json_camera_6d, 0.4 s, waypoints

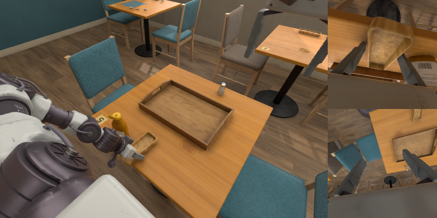R 234 -102 347, 0 70 71, -77 -45 45, 104. L -136 201 803, 31 40 86, -72 -49 49, 84. Camera 1481, 0 -70 -72
{"right": {"position": [0.234, -0.102, 0.347], "rotation": [-0.636, 0.552, -0.540, -0.772, -0.454, 0.445], "gripper": 0.104}, "left": {"position": [-0.136, 0.201, 0.803], "rotation": [-0.619, 0.774, -0.131, -0.720, -0.493, 0.488], "gripper": 0.084}}

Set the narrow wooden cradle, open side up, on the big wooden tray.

{"right": {"position": [0.234, -0.102, 0.347], "rotation": [-0.636, 0.552, -0.539, -0.772, -0.455, 0.445], "gripper": 0.104}, "left": {"position": [-0.135, 0.202, 0.803], "rotation": [-0.619, 0.774, -0.130, -0.720, -0.494, 0.488], "gripper": 0.084}}
